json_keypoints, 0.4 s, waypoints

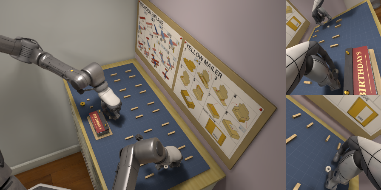R 606 -306 36, 0 0 -100, 99 -15 0, 15, tips 16 29 122, 18 73 123, 7 47 80, -11 44 71. L 535 28 47, 0 0 -100, -35 93 0, 2, tips 17 -37 122, 19 -64 123, 7 -47 72, -11 -44 64. Base. Camera 223 -576 868, 45 55 -70, 81 -58 7
{"right": {"points": [606.2, -306.1, 156.4, 589.1, -303.4, 36.4, 623.4, -308.8, 36.4], "thumb": [16.1, 28.7, 122.2], "index": [17.6, 72.6, 123.1], "middle": [6.9, 46.7, 79.8], "ring": [-10.7, 43.7, 71.2]}, "left": {"points": [534.9, 28.6, 166.5, 531.2, 38.5, 46.5, 539.0, 18.0, 46.5], "thumb": [17.5, -37.2, 122.2], "index": [19.1, -63.5, 123.2], "middle": [6.9, -47.0, 72.4], "ring": [-10.9, -44.5, 64.2]}, "base": [0.0, 0.0, 0.000]}

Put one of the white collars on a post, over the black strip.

{"right": {"points": [606.1, -306.1, 156.4, 588.8, -303.5, 36.4, 623.6, -308.9, 36.4], "thumb": [16.2, 28.6, 122.2], "index": [17.6, 73.2, 123.1], "middle": [6.9, 46.9, 79.6], "ring": [-10.7, 43.7, 71.3]}, "left": {"points": [526.0, 48.1, 202.1, 520.2, 55.6, 82.1, 532.2, 39.6, 82.2], "thumb": [17.4, -41.5, 120.7], "index": [19.7, -59.9, 121.6], "middle": [6.9, -48.0, 69.7], "ring": [-11.0, -45.7, 61.8]}, "base": [0.1, 0.1, 0.000]}
